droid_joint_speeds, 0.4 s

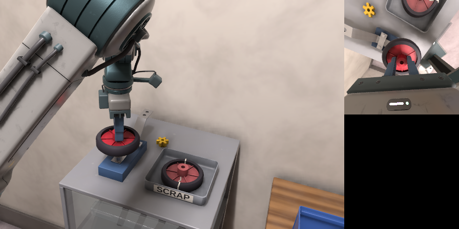R joints 41 38 67 113 -41 58 -93, 498 72 998, -1 0 -100, -67 -75 0, 27. Torso joints 540. Camera -10 -425 1475, 72 48 -51, 59 -81 7

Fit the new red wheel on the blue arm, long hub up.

[-0.10, 0.09, -0.16, 0.07, -0.14, -0.16, 0.10, 0.84, 0.000]
